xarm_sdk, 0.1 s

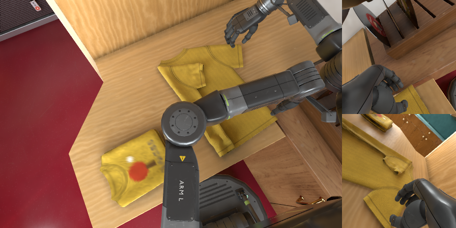R 659 -232 873, 0 0 -100, 4 100 0, 31, tips 15 24 125, 21 69 125, 4 70 125, -13 70 122, -27 72 109. L 366 -239 868, -7 30 -95, -20 93 31, 27, tips 15 -26 124, 21 -68 125, 4 -68 125, -12 -68 121, -28 -70 109. Base. Camera 245 159 1532, 33 -8 -94, -33 -94 -3
right.set_servo_cartesian([659.5, -232.4, 873.4, 179.9, -0.1, 177.4])
right.set_gripper_position(271)
right.move_thumb(15.2, 24.0, 124.7)
right.move_index(21.3, 69.4, 125.2)
right.move_middle(4.2, 69.9, 125.2)
right.move_ring(-12.6, 69.9, 121.8)
right.move_little(-27.4, 72.2, 109.5)
left.set_servo_cartesian([366.3, -239.2, 867.6, 161.9, -0.4, -168.0])
left.set_gripper_position(241)
left.move_thumb(14.9, -25.6, 124.2)
left.move_index(21.2, -67.6, 125.4)
left.move_middle(4.2, -68.2, 125.1)
left.move_ring(-12.5, -68.2, 121.4)
left.move_little(-27.8, -70.2, 109.1)
base.move(0.0, 0.0, 0.0)

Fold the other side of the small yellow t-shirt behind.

right.set_servo_cartesian([659.6, -232.4, 873.3, 179.9, -0.1, 177.4])
right.set_gripper_position(273)
right.move_thumb(15.1, 24.6, 124.5)
right.move_index(21.4, 69.7, 125.4)
right.move_middle(4.2, 70.0, 125.1)
right.move_ring(-12.6, 70.1, 121.9)
right.move_little(-27.3, 72.3, 109.5)
left.set_servo_cartesian([366.5, -241.1, 857.2, 161.9, -0.4, -168.0])
left.set_gripper_position(242)
left.move_thumb(14.9, -25.8, 124.2)
left.move_index(20.7, -67.7, 124.8)
left.move_middle(4.7, -68.1, 124.8)
left.move_ring(-12.9, -68.0, 121.8)
